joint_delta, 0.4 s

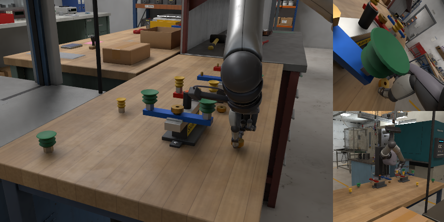R joints 127 28 38 138 100 82 11, 296 -164 903, 0 -1 -100, -19 -98 1, 11, tips 13 22 104, 13 56 105, 5 37 54, -8 34 49. Torso joints 774. Base. Camera 288 456 1204, 25 -90 -37, -96 -27 2

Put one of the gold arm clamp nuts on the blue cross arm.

R673678404523469590321489t501514496i502486496m500501498r500501498
